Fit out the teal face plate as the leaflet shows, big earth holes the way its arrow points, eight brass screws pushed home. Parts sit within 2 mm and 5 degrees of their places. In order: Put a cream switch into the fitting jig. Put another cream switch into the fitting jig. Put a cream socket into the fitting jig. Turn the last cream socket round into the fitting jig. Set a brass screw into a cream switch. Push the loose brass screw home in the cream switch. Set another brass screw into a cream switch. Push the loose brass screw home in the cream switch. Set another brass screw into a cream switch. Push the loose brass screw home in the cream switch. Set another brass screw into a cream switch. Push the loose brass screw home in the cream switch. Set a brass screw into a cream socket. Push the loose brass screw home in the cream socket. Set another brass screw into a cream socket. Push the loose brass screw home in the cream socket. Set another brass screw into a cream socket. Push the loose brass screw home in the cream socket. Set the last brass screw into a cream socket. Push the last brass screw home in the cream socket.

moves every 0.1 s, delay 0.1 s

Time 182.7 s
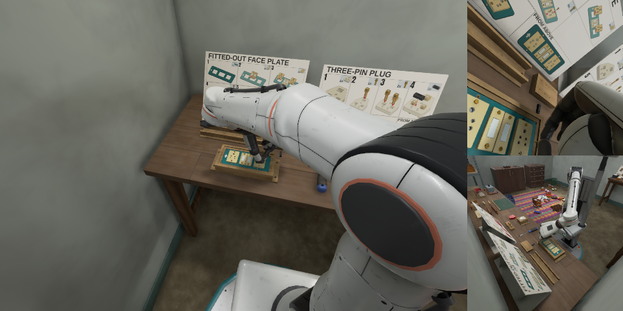C549 R531635362534589469559505581000t525555655i526574657m509562601r486558589l469556581e537533268

R495504495
R498503498
R500501499
hold
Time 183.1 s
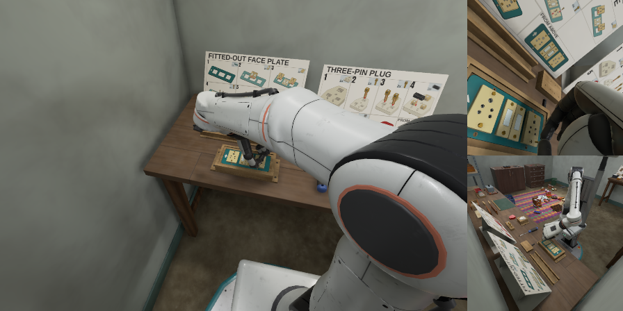C549 R527637359534589469560506580000t525555655i526574657m509562601r486558589l469556581e536533268

R501500500500500501500
hold
hold
hold
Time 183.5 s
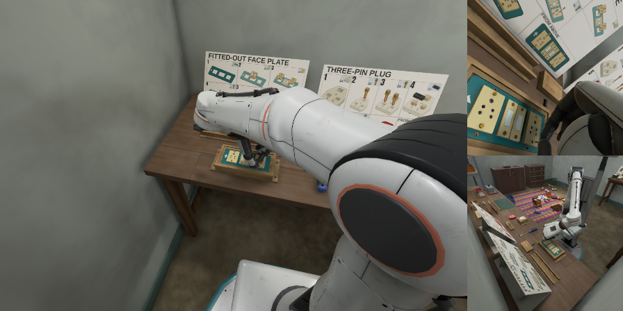C549 R527637359533589468560506580000t525555655i526574657m509562601r486558589l469556581e536533268

R500502500
R500504500
hold
R501502499
R502502499
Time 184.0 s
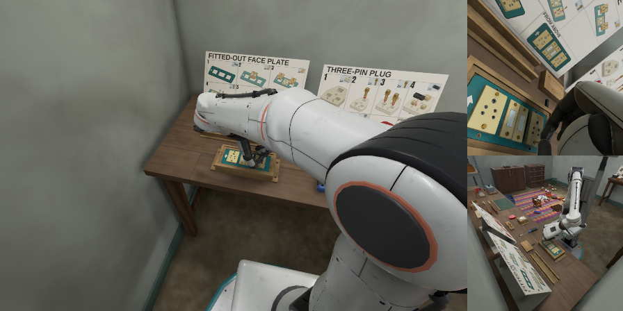C549 R527638359533589468560506580000t525555655i526574657m509562601r486558589l469556581e536533268

R503502499
R502501499
R501502499
hold
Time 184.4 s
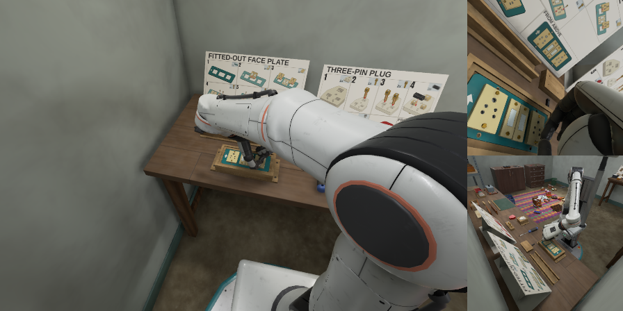C549 R527639359533589468560506580000t525555655i526574657m509562601r486558589l469556581e536533268

hold
hold
R501498500
R501497500
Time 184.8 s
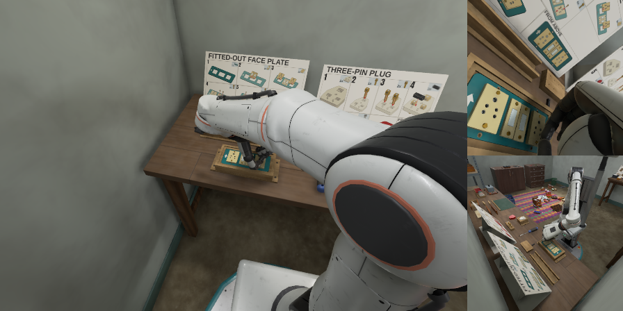C549 R527639359533589468560506580000t525555655i527574657m509562601r486558589l469556581e536533269

R501494499
R500493499t500502499m500500499r500500499l501500499
R500494499
hold
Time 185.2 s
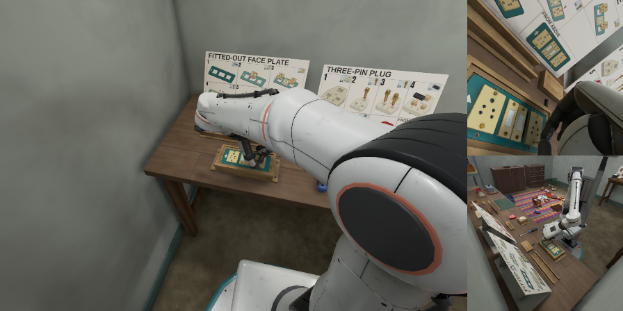C549 R527637359533589468560506580000t525555655i526574657m509562600r486558589l470556580e536533268

hold
hold
R501500500
R502502500
R502503500
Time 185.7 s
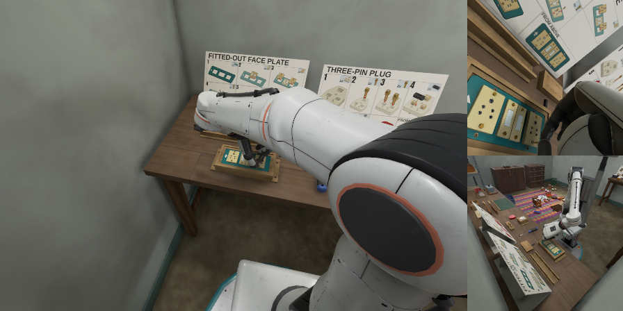C549 R527637359533589468560506580000t525555655i526574657m509562600r486558588l470556580e536533268

R502503500
R502502499
R502501499
R502501499
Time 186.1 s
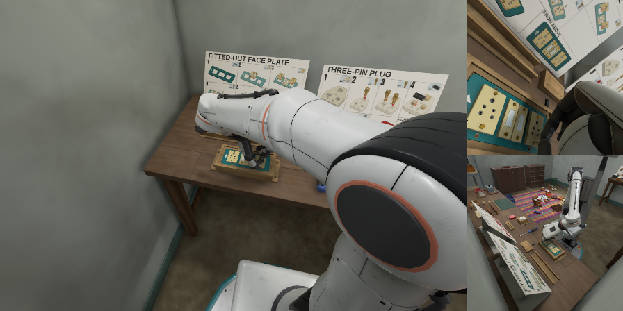C549 R528639359533589468560506580000t525555655i526574657m509562600r486558588l470556580e536533268

R502502500
R501502500
hold
hold
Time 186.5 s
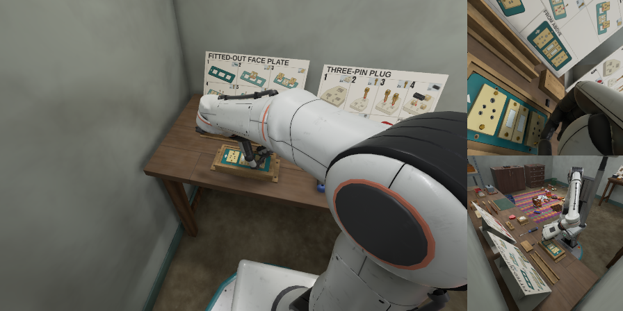C549 R528639360533589468560506580000t524555655i526574657m509562600r486558588l470556580e536533269

R501498499
R501497499
R501494499
R501493499
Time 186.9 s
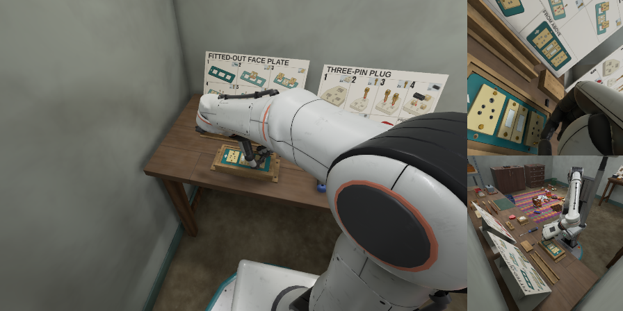C549 R528639360533589468560506580000t524555655i526574657m509562600r486558588l470556580e536533268

R500495499
hold
R501499499
hold
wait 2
